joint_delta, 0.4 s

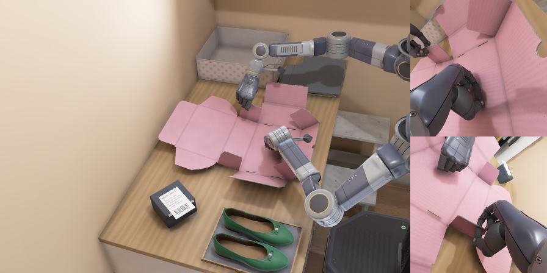R joints 25 82 -83 39 114 -70 -83, 659 -148 879, 18 -1 -98, 5 100 0, 0, tips 18 38 106, 20 52 108, 7 44 67, -10 40 59, -21 40 54. L joints 32 60 -84 84 75 -57 -26, 494 7 796, 1 -2 -100, -32 95 -2, 0, tips 18 -40 104, 20 -50 105, 7 -45 63, -11 -43 56, -22 -42 51. Torso joints 516. Base. Camera 289 1150 2009, 30 -66 -69, -94 -33 -9

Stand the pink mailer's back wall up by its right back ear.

R634498459752460608584501t501511494i501489493m500501496r499502497l500501499 L498492489488490504495500t502488495i502510496m500500501r500500501l500500500 B500500500
